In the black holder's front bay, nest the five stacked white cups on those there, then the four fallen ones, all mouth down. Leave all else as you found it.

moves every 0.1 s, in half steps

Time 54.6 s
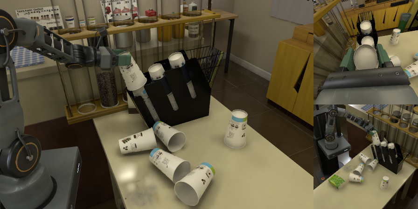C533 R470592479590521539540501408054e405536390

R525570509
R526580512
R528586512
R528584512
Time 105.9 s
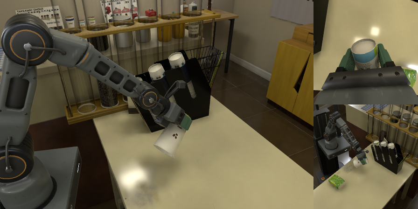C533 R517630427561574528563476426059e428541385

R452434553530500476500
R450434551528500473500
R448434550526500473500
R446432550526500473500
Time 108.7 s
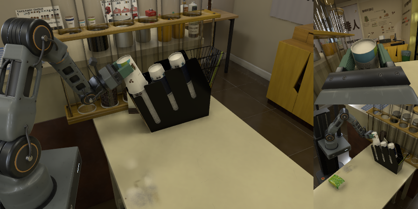C533 R470599479583458536540500408058e414548415

R525572509
R523566509
R519556508
R515542505
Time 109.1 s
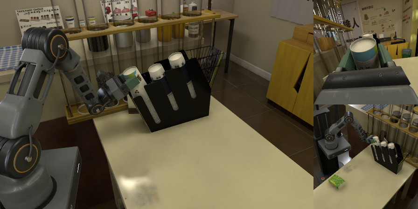C533 R475612481583458536540501408061e419557425

R512532503500500500514
R506518501
R502508500
hold
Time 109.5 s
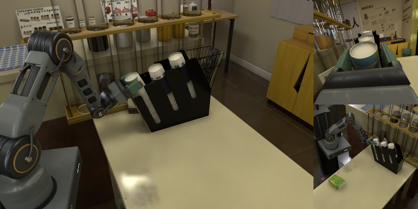C533 R476615481583457536540501408074e421561428

hold
hold
hold
hold
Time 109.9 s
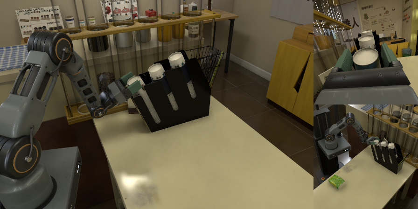C533 R476615481583458536540501408074e421561427

hold
hold
R473494490
R445486478500500502520
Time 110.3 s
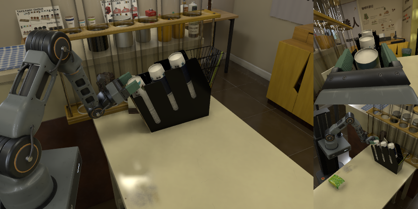C533 R472615479583458536540501408074e420560427

R427464470499502506500
R421444466496502507500
R425430467
R435424468500500498500
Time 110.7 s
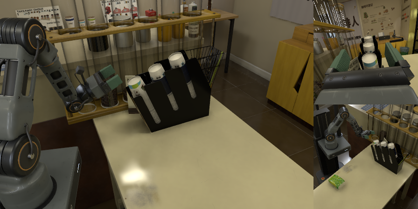C533 R456602472585461536539500408094e408548417

R453434473503500495500
R467452481503500495500
R484476490503500497500
hold
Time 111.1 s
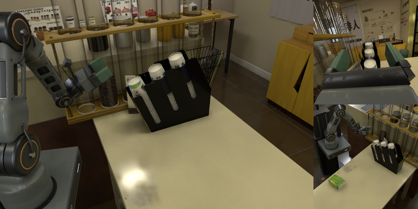C533 R450594469584458536540501408094e403542407

hold
hold
hold
hold
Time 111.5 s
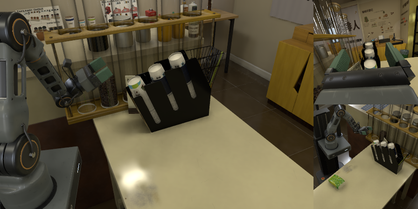C533 R450594469584458536540501408094e404542407

hold
hold
hold
hold
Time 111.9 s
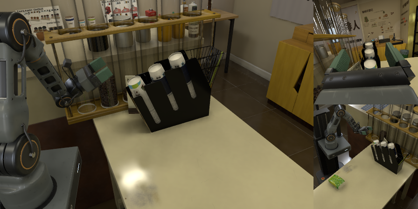C533 R450594469584458536540501408094e404542407

done
